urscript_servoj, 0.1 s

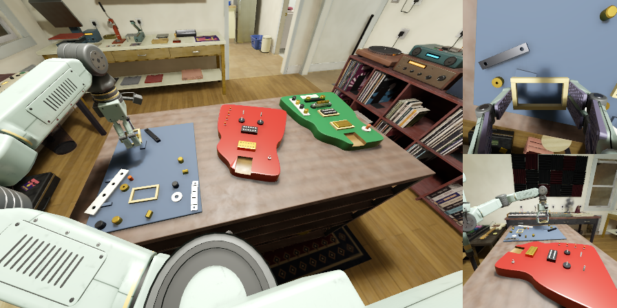R joints -68 107 81 83 75 100 60, 733 230 94, 1 1 -100, -98 -21 -1, 83. Torso joints 619. Base. Head -14 48. Camera 232 -19 467, 65 -16 -74, -24 -97 0
servoj([-1.1885, 1.8612, 1.4154, 1.4557, 1.3029, 1.7483, 1.0418])
rq_move(79)
set_torso([0.619])
set_base([0.000, 0.000, 0.0000])
set_head([-0.2426, 0.8379])

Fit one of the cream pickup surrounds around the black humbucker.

servoj([-1.1561, 1.8952, 1.4153, 1.5377, 1.2472, 1.7246, 0.8180])
rq_move(99)
set_torso([0.617])
set_base([0.000, 0.000, 0.0001])
set_head([-0.2415, 0.8379])
